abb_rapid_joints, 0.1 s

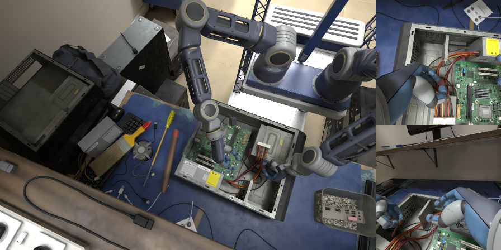R joints 79 67 74 122 -6 7 -8, 671 -161 185, 5 82 -57, 100 -6 0, 15, tips 13 20 104, 13 59 105, 5 36 62, -8 34 55. L joints 13 35 30 116 12 21 49, 635 -58 134, -30 -74 -60, -61 -34 72, 6, tips 15 -25 90, 15 -50 91, 5 -38 53, -9 -36 47. Torso joints 500. Camera 854 -217 959, -31 -19 -93, -36 93 -7
T_ROB_R: MoveAbsJ [79.4,66.8,73.8,121.7,-5.5,7.3,-7.8], vmax, fine, tool0;
T_ROB_R: g_MoveTo 14.9;
T_ROB_R: Set_thumb [12.7,20.0,104.2];
T_ROB_R: Set_index [13.2,58.7,105.1];
T_ROB_R: Set_middle [5.3,36.3,62.1];
T_ROB_R: Set_ring [-8.4,34.0,55.1];
T_ROB_L: MoveAbsJ [12.6,34.9,29.9,115.8,12.4,21.4,49.4], vmax, fine, tool0;
T_ROB_L: g_MoveTo 6.1;
T_ROB_L: Set_thumb [14.6,-25.4,90.3];
T_ROB_L: Set_index [15.0,-50.5,91.5];
T_ROB_L: Set_middle [5.4,-37.7,52.8];
T_ROB_L: Set_ring [-9.1,-36.4,46.6];
Set_torso [499.7];

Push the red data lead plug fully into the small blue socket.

T_ROB_R: g_MoveTo 15.2;
T_ROB_R: Set_thumb [12.7,20.3,104.2];
T_ROB_R: Set_index [13.1,58.7,105.1];
T_ROB_R: Set_middle [5.3,36.4,62.3];
T_ROB_R: Set_ring [-8.4,34.0,55.3];
T_ROB_L: MoveAbsJ [17.0,37.6,34.0,115.3,17.5,23.0,49.7], vmax, fine, tool0;
T_ROB_L: g_MoveTo 0.0;
T_ROB_L: Set_thumb [14.7,-29.4,88.8];
T_ROB_L: Set_index [16.1,-46.5,89.8];
T_ROB_L: Set_middle [5.4,-37.7,52.7];
T_ROB_L: Set_ring [-9.1,-36.4,46.5];
